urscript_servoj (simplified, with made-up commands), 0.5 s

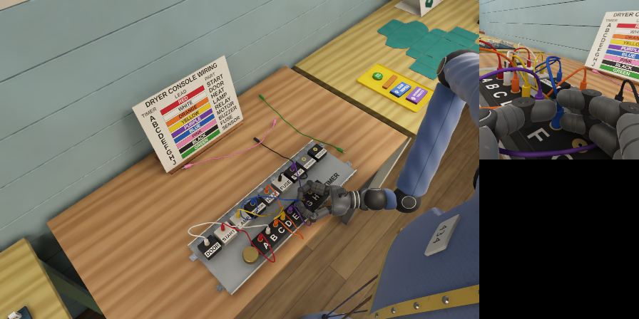R joints 16 68 -107 113 71 10 128, 417 -321 59, 88 46 -10, 46 -88 7, 1, tips 0 -14 159, 15 7 159, -15 12 161. Torso joints 895. Base. Camera 307 243 1031, 31 -52 -80, -87 -49 -2
servoj([0.2764, 1.1803, -1.8645, 1.9760, 1.2309, 0.1766, 2.2390])
rq_move(253)
set_thumb([0.000, -0.014, 0.159])
set_index([0.015, 0.007, 0.159])
set_middle([-0.015, 0.012, 0.161])
set_torso([0.895])
set_base([0.000, 0.000, 0.0000])

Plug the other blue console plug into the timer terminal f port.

servoj([0.2747, 1.1835, -1.8637, 1.9806, 1.2284, 0.1771, 2.2334])
rq_move(193)
set_thumb([0.000, -0.033, 0.160])
set_index([0.015, 0.028, 0.160])
set_middle([-0.015, 0.031, 0.160])
set_base([0.000, 0.000, -0.0004])
